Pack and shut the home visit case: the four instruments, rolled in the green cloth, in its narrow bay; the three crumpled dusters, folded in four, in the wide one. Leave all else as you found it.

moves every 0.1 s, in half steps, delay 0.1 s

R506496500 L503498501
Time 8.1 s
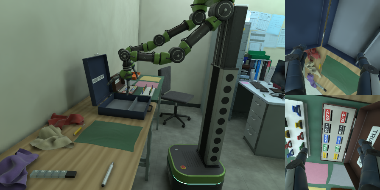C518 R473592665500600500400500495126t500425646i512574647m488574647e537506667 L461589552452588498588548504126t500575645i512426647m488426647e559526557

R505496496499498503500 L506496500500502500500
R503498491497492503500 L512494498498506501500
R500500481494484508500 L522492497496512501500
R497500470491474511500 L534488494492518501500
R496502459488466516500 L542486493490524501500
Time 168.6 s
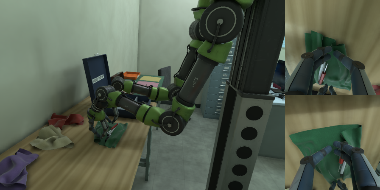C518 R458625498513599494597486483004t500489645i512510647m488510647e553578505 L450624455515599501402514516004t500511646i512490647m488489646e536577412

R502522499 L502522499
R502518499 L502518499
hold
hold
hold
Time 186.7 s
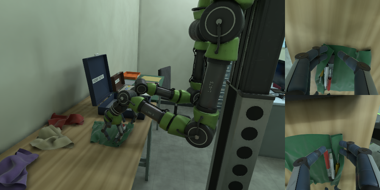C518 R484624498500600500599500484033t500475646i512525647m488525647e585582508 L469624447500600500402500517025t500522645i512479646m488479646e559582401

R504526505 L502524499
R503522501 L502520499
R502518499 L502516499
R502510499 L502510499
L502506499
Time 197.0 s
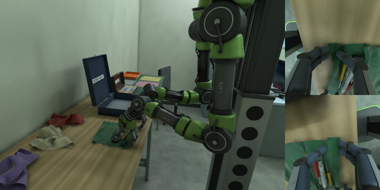C518 R497629495500600500595500468030t500476645i512523646m488523647e597581512 L486629446500600500404500529018t500519646i512483646m488483647e573581392

R502506499 L502506499
R502506499 L502506499
R502506499 L502506499
Rm500501500 Lt500500499
L502506499500500500500
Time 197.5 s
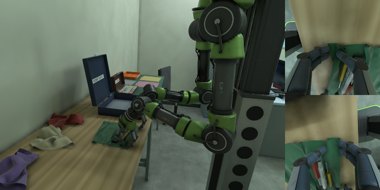C518 R497630495500600500595500468029t500476645i512523646m488522646e597581512 L486630446500600500404500529018t500518646i512483646m488483647e573581392

Lt500501500
Ri500501501
Rt500500501
Rt500502501i500499501m500499501 Lt500499500i500502500m500502500
Rt500504500i500496500m500496500 Lt500496500i500504500m500505500
R503504501t500505500
Rt500506500i500495500m500495500 Li500504500
Ri500496500m500496500 Lt500497500i500504500m500505500
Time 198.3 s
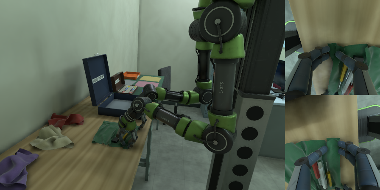C518 R497630495500600500595500468025t500479645i512520646m488520646e597581512 L486630446500600500404500529013t500516645i512486646m488486646e573581391

Rt500505500i500496500m500496500 Lt500497500i500504500
Rt500505500i500496500m500495500 Lt500497501i500504500m500504500
Rt500505500i500496500 Lt500497501i500504500m500504500
Rt500505500i500496500m500496500 Lt500497500i500504500m500504500
Rt500505500i500496500m500495500 L502506499t500496500i500504500m500505500
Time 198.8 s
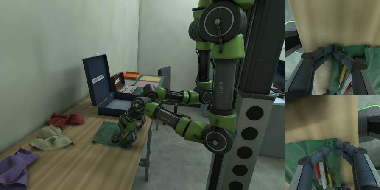C518 R497630495499600500595501468011t500486645i512514646m488514646e597581512 L486630446500600500404500529002t500511645i512491646m488491646e573581392

Rt500505500i500496500 Lt500496500i500505500m500505500
Rt500505500i500496500m500495500 Lm500505500
Rt500505500i500496500m500495500 Lt500496500i500505500m500505500
R502506499t500505500i500496500m500495500 Lt500501500i500505500m500505500
Rt500505500i500496500m500495500 L502506499t500491496i500508497m500508497
